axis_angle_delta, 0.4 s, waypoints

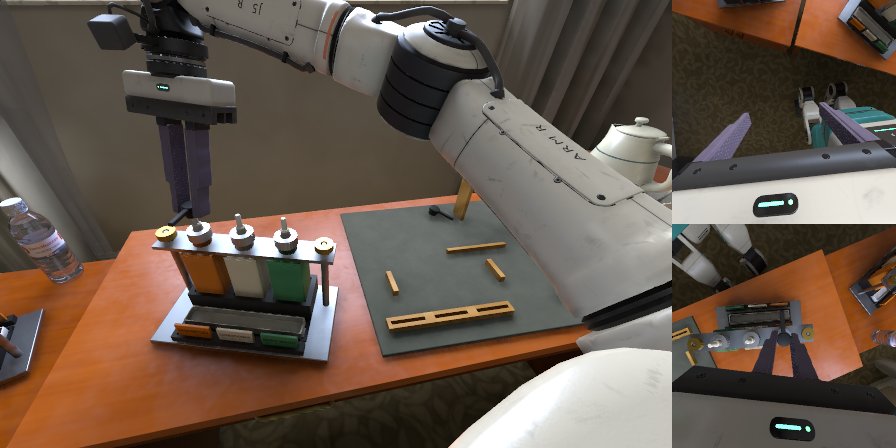R 542 -71 204, -14 22 -97, 81 59 2, 24. L 278 301 367, 0 0 -100, 0 -100 0, 128. Base. Head -34 37. Camera 139 -48 433, 66 -44 -60, -56 -83 0

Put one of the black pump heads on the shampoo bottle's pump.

right position: 0.1 0.1 -1.1; rotation: -0.63 0.36 0.69 1.5; gripper: 0.0
left position: 0.2 0.0 0.0; rotation: -0.09 1.00 0.00 0.2
base: 0.0 0.0 0.1
head: 0.1 0.0
